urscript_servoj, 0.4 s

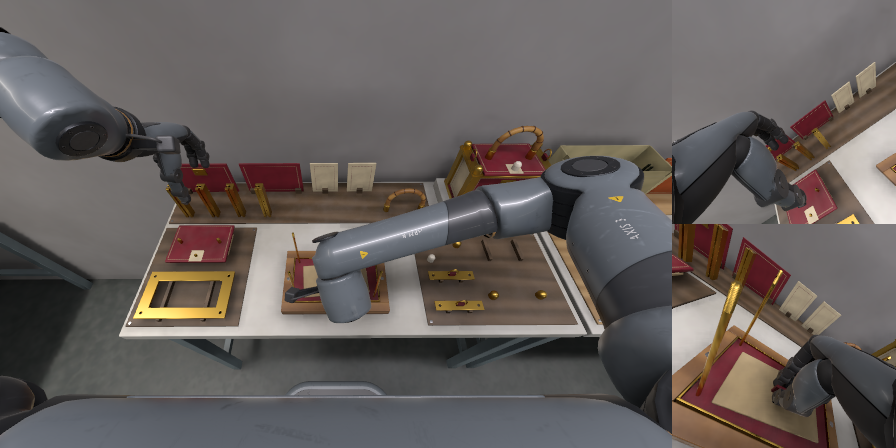R joints 68 37 -93 119 -156 85 -68, 397 2 805, 7 4 -100, 99 -7 7, 4, tips 16 33 124, 24 52 125, 6 55 124, -14 43 56. L joints 40 107 -34 127 -98 56 -134, 471 257 1052, 0 0 -100, -100 0 0, 70, tips 17 -3 124, 27 -89 125, 6 -89 125, -13 -40 67. Torso joints 662. Base. Head 0 55. Camera 120 -1 1406, 57 0 -82, 0 -100 0
servoj([1.1896, 0.6484, -1.6258, 2.0720, -2.7279, 1.4784, -1.1798]) # right
rq_move(245) # right
set_thumb([0.016, 0.033, 0.124]) # right
set_index([0.024, 0.052, 0.125]) # right
set_middle([0.006, 0.055, 0.124]) # right
set_ring([-0.014, 0.043, 0.056]) # right
servoj([0.6902, 1.8713, -0.5947, 2.2082, -1.7183, 0.9690, -2.3437]) # left
rq_move(70) # left
set_thumb([0.017, -0.003, 0.124]) # left
set_index([0.027, -0.089, 0.125]) # left
set_middle([0.006, -0.089, 0.125]) # left
set_ring([-0.013, -0.040, 0.067]) # left
set_torso([0.662])
set_base([0.000, 0.000, 0.0000])
set_head([-0.0009, 0.9605])

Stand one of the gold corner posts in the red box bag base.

servoj([1.1990, 0.6546, -1.6173, 2.0850, -2.7149, 1.4868, -1.1820]) # right
rq_move(162) # right
set_thumb([0.016, 0.020, 0.124]) # right
set_index([0.026, 0.072, 0.125]) # right
set_middle([0.006, 0.071, 0.124]) # right
set_ring([-0.014, 0.041, 0.063]) # right
servoj([0.7737, 1.3865, -0.7111, 1.9667, -2.0731, 1.1421, -2.3136]) # left
rq_move(138) # left
set_thumb([0.017, -0.017, 0.124]) # left
set_index([0.026, -0.077, 0.125]) # left
set_middle([0.006, -0.077, 0.125]) # left
set_base([0.000, 0.000, -0.0001])
set_head([0.0012, 0.9598])
